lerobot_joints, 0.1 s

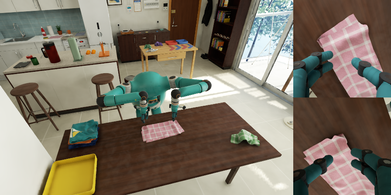R joints 127 67 -70 123 109 -93 -67, 408 -116 110, 0 0 -100, -89 46 0, 32, tips 0 -25 145, 12 24 147, -12 24 147. L joints 128 66 -74 115 -72 93 52, 447 120 112, -1 1 -100, 89 -45 -1, 33, tips 0 26 145, 12 -24 146, -12 -24 146. Torso joints 312. Base. Camera 1296 -240 959, -81 14 -58, 20 98 -5
{"right_j1.pos": 127.2, "right_j2.pos": 67.2, "right_j3.pos": -70.3, "right_j4.pos": 123.5, "right_j5.pos": 108.5, "right_j6.pos": -93.5, "right_j7.pos": -66.6, "right_grip.pos": 25, "right_thumb_x.pos": 0.0, "right_thumb_y.pos": -25.1, "right_thumb_z.pos": 145.4, "right_index_x.pos": 11.5, "right_index_y.pos": 23.6, "right_index_z.pos": 146.8, "right_middle_x.pos": -11.5, "right_middle_y.pos": 24.0, "right_middle_z.pos": 146.8, "left_j1.pos": 128.5, "left_j2.pos": 66.4, "left_j3.pos": -73.7, "left_j4.pos": 115.3, "left_j5.pos": -72.4, "left_j6.pos": 93.5, "left_j7.pos": 51.8, "left_grip.pos": 26, "left_thumb_x.pos": 0.0, "left_thumb_y.pos": 25.8, "left_thumb_z.pos": 145.1, "left_index_x.pos": 11.5, "left_index_y.pos": -24.3, "left_index_z.pos": 146.3, "left_middle_x.pos": -11.5, "left_middle_y.pos": -24.2, "left_middle_z.pos": 146.5, "t1.pos": 312.2, "forward.pos": 0.0, "left.pos": 0.0, "turn_left.pos": 0.0}

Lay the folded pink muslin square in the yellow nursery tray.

{"right_j1.pos": 128.4, "right_j2.pos": 64.3, "right_j3.pos": -71.6, "right_j4.pos": 122.6, "right_j5.pos": 108.2, "right_j6.pos": -92.5, "right_j7.pos": -56.7, "right_grip.pos": 46, "right_thumb_x.pos": 0.0, "right_thumb_y.pos": -37.7, "right_thumb_z.pos": 145.3, "right_index_x.pos": 11.5, "right_index_y.pos": 37.5, "right_index_z.pos": 146.7, "right_middle_x.pos": -11.5, "right_middle_y.pos": 36.9, "right_middle_z.pos": 146.7, "left_j1.pos": 128.3, "left_j2.pos": 63.2, "left_j3.pos": -74.2, "left_j4.pos": 111.9, "left_j5.pos": -73.6, "left_j6.pos": 93.5, "left_j7.pos": 43.5, "left_grip.pos": 46, "left_thumb_x.pos": 0.0, "left_thumb_y.pos": 38.1, "left_thumb_z.pos": 145.1, "left_index_x.pos": 11.5, "left_index_y.pos": -36.6, "left_index_z.pos": 146.1, "left_middle_x.pos": -11.5, "left_middle_y.pos": -36.5, "left_middle_z.pos": 146.4, "t1.pos": 312.2, "forward.pos": -0.2, "left.pos": 0.0, "turn_left.pos": 0.0}
